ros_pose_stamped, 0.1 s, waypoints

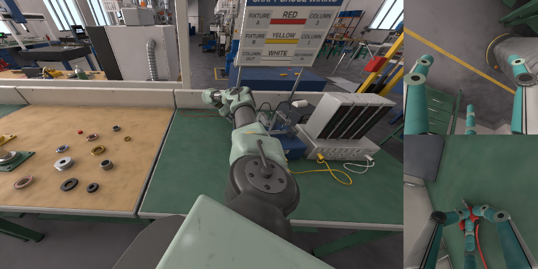R 227 -809 16, -67 -37 -64, 56 32 -77, 10, tips 0 -10 144, 13 5 146, -14 5 145. L 399 353 198, 0 0 -100, 0 -100 0, 142, tips 0 82 147, 71 -41 147, -71 -41 147. Base. Head -60 40. Camera 67 -75 490, 38 -66 -64, -87 -50 0
right_pose: {position: {x: 0.2271, y: -0.8091, z: 0.0156}, orientation: {x: -0.457, y: -0.783, z: 0.363, w: 0.215}}
right_gripper: {position: 0.0097}
right_thumb: {thumb_x: 0.0000, thumb_y: -0.0102, thumb_z: 0.1440}
right_index: {index_x: 0.0128, index_y: 0.0045, index_z: 0.1459}
right_middle: {middle_x: -0.0138, middle_y: 0.0050, middle_z: 0.1454}
left_pose: {position: {x: 0.3987, y: 0.3534, z: 0.1984}, orientation: {x: -1.000, y: 0.000, z: 0.001, w: 0.001}}
left_gripper: {position: 0.1421}
left_thumb: {thumb_x: 0.0000, thumb_y: 0.0820, thumb_z: 0.1466}
left_index: {index_x: 0.0711, index_y: -0.0410, index_z: 0.1465}
left_middle: {middle_x: -0.0711, middle_y: -0.0410, middle_z: 0.1465}
base: {forward: 0.0000, left: 0.0000, turn_left: 0.000}
head: {pan: -1.046, tilt: 0.698}

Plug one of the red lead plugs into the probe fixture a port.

right_pose: {position: {x: 0.2271, y: -0.8092, z: 0.0306}, orientation: {x: -0.454, y: -0.785, z: 0.365, w: 0.211}}
right_gripper: {position: 0.0000}
right_thumb: {thumb_x: 0.0000, thumb_y: -0.0087, thumb_z: 0.1432}
right_index: {index_x: 0.0043, index_y: 0.0023, index_z: 0.1421}
right_middle: {middle_x: -0.0063, middle_y: 0.0034, middle_z: 0.1420}
left_pose: {position: {x: 0.3988, y: 0.3538, z: 0.1983}, orientation: {x: -1.000, y: 0.000, z: 0.000, w: 0.000}}
base: {forward: 0.0002, left: 0.0001, turn_left: 0.000}
head: {pan: -1.035, tilt: 0.696}
